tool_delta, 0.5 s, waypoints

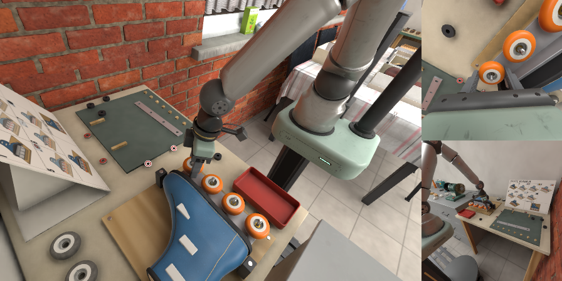R 16 451 371, -14 99 -1, 5 0 -100, 59. Base. Camera 526, 10 69 72, 99 -14 0

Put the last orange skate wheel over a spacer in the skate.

R501500507500500500490 B500501500
